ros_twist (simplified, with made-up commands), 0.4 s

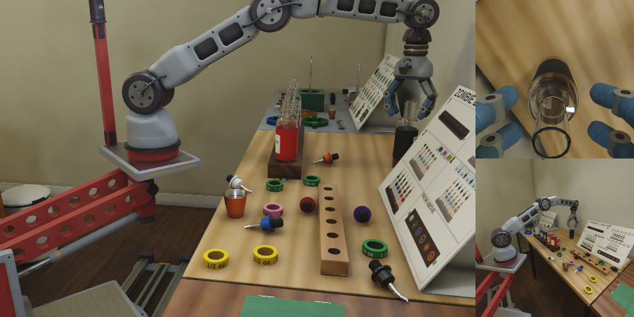R 828 -530 169, 0 0 -100, -27 96 0, 59, tips 18 -38 146, 18 38 147, -18 37 146, -18 -38 147. Base. Camera -188 -1155 400, 55 77 -31, 81 -58 -1

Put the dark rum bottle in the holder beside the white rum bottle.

twist: {linear: {x: 0.006, y: 0.001, z: -0.079}, angular: {x: 0.00, y: 0.00, z: 0.00}}
gripper: {position: 0.059}
thumb: {thumb_x: 0.000, thumb_y: 0.000, thumb_z: 0.000}
index: {index_x: 0.000, index_y: 0.000, index_z: 0.000}
middle: {middle_x: 0.000, middle_y: 0.000, middle_z: 0.000}
ring: {ring_x: 0.000, ring_y: 0.000, ring_z: 0.000}
cmd_vel: {linear: {x: 0.000, y: 0.000}, angular: {z: 0.000}}
